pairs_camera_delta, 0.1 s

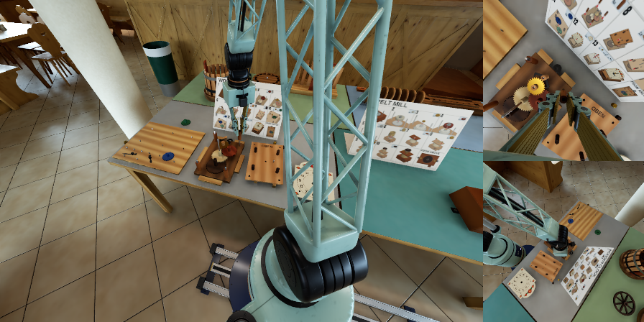R -11 -160 840, 0 64 77, 93 -28 23, 18. Base. Head -30 50. Camera 671, 0 -64 -77

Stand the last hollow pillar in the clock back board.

position x=+0 y=+15 z=+17 rotation rx=+0.2 ry=+0.0 rz=+0.0 grip=-8 | base forward=+0 left=+0 turn_left=+0.0
